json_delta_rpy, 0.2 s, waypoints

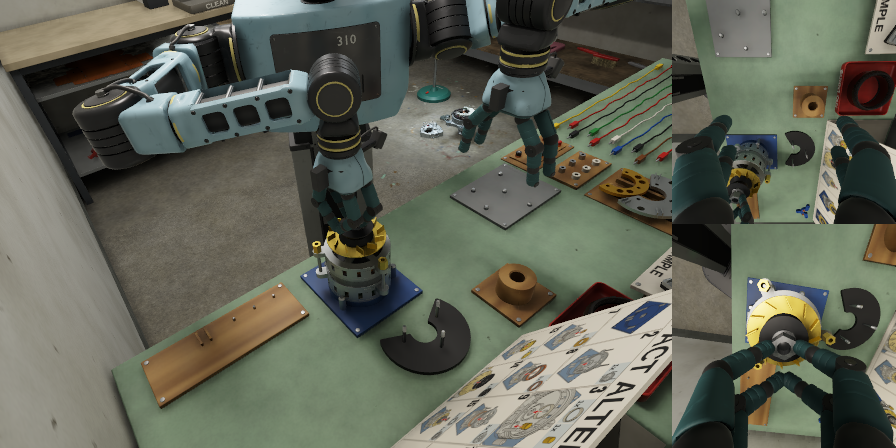R 397 -13 168, 0 0 -100, 78 62 0, 17, tips 19 -16 130, 19 17 130, -19 4 126, -19 -5 126. L 379 238 240, 0 0 -100, 87 49 0, 109, tips 19 63 132, 19 -62 132, -19 -63 131, -19 62 131. Base. Camera 917 -51 611, -76 3 -65, 11 99 -9

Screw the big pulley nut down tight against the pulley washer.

{"right": {"position": {"x": -4.5, "y": -1.9, "z": 1.5}, "rotation": {"roll": -0.1, "pitch": 0.0, "yaw": -14.5}, "grip": 0.02, "thumb": {"thumb_x": 0.0, "thumb_y": 36.0, "thumb_z": -25.0}, "index": {"index_x": 0.0, "index_y": -50.0, "index_z": -45.0}, "middle": {"middle_x": 0.0, "middle_y": -37.0, "middle_z": -35.0}, "ring": {"ring_x": 0.0, "ring_y": 37.0, "ring_z": -36.0}}, "left": {"position": {"x": -0.5, "y": 0.0, "z": 0.2}, "grip": 0.97, "index": {"index_x": 0.0, "index_y": -0.2, "index_z": 0.1}, "middle": {"middle_x": 0.0, "middle_y": -0.6, "middle_z": 0.0}, "ring": {"ring_x": 0.0, "ring_y": 0.6, "ring_z": 0.0}}, "base": {"forward": 0.1, "left": -0.1, "turn_left": 0.0}}
